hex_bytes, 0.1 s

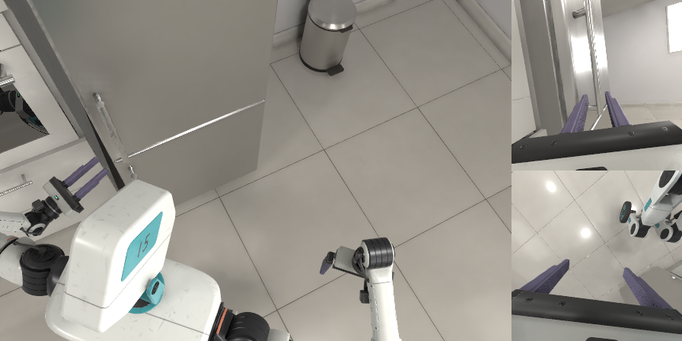R 307 1232 253, 0 100 0, -95 0 31, 128. L -419 1341 609, 72 -16 68, 68 -3 -73, 40. Camera 2162, 5 91 41, 100 -5 0

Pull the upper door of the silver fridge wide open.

800800800800800800000800800800800800800AFC
